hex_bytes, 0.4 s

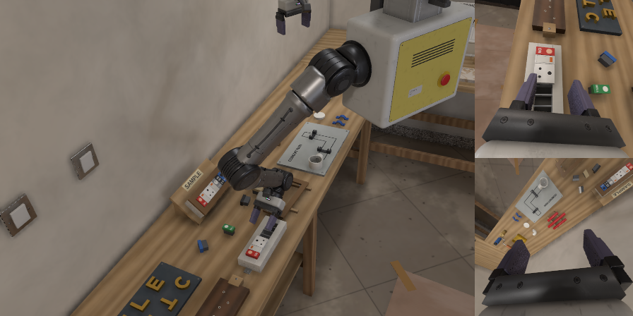R 147 578 1504, 0 100 0, -87 0 -50, 94. L -17 1119 1079, -46 56 -69, -83 1 56, 56. Base. Camera 1208, -6 60 79, 100 9 0

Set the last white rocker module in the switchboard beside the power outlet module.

800800800800800800000617AD14E576777988568B800800800
